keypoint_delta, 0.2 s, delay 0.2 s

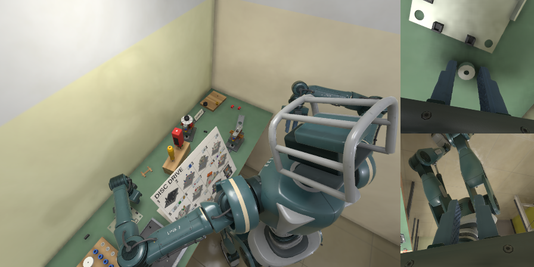R 441 763 589, -3 87 -50, 100 0 -5, 20. L -337 938 302, 0 100 0, -91 0 41, 29. Base. Camera 958, -1 80 60, 100 1 0

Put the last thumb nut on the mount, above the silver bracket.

R500500500 L501505500500500501500500501 B500500500
